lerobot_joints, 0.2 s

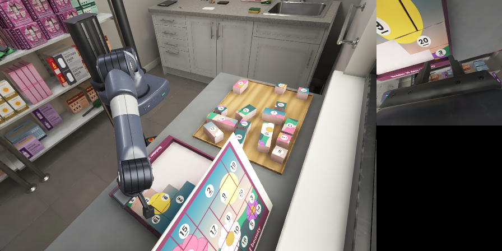R joints 40 75 29 -18 100 -37, 461 -423 71, -49 2 -87, -4 -100 0, 48. Torso joints 557. Base. Camera 843 -542 653, -46 55 -69, 82 56 -10
{"j1.pos": 39.9, "j2.pos": 74.9, "j3.pos": 28.8, "j4.pos": -17.7, "j5.pos": 99.6, "j6.pos": -37.0, "grip.pos": 44, "t1.pos": 556.5, "forward.pos": 0.0, "left.pos": 0.0, "turn_left.pos": 0.0}

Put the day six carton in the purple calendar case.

{"j1.pos": 38.0, "j2.pos": 65.4, "j3.pos": 45.2, "j4.pos": -14.7, "j5.pos": 91.3, "j6.pos": -32.9, "grip.pos": 44, "t1.pos": 556.5, "forward.pos": -0.1, "left.pos": -0.1, "turn_left.pos": 0.0}
